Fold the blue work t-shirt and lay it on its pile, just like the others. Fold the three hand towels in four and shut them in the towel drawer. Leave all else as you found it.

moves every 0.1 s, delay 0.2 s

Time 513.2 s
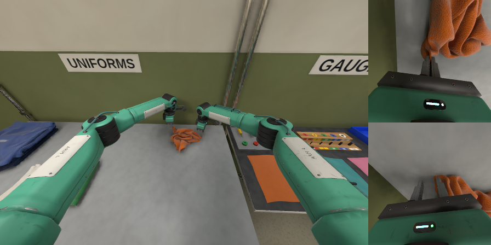C540 R531659401502600505460506408034e581581324 L477646403499600500502500400003e425579326 E500540

hold
R500499499
hold
R500499499
R500500499
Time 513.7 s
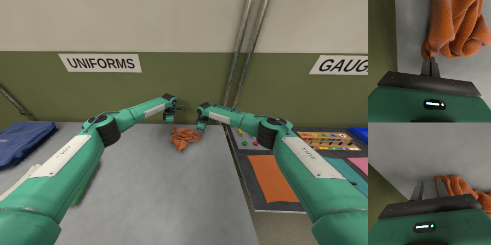C540 R531659402502600505460506408034e581581324 L477646403499600500502500400003e425579326 E500540

R500501499
R500501499
R500501499
hold
hold
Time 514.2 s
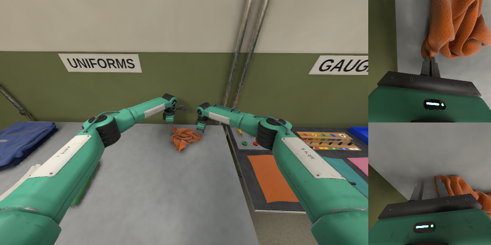C540 R531659402502600505460505408034e581581324 L477646403499600500502500400003e425579327 E500540

hold
R501501500
R502501503
R503500505
R504500506
R504501507
R504501506
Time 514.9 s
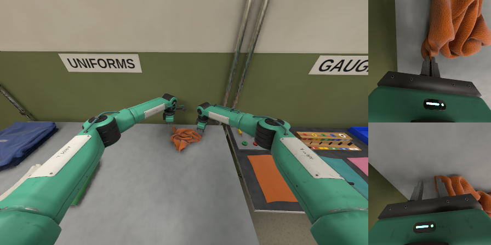C540 R532659404502600505460505408034e579581325 L477646403499600500502500400003e425579327 E500540

R504500506
R504500506
R504501506
R504501506
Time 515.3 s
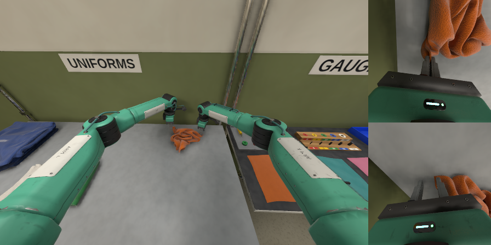C540 R533659407502600505460505408034e576582325 L477646403499600500502500400003e425579327 E500540

R504500506
R505501506
R505501506
R504501505
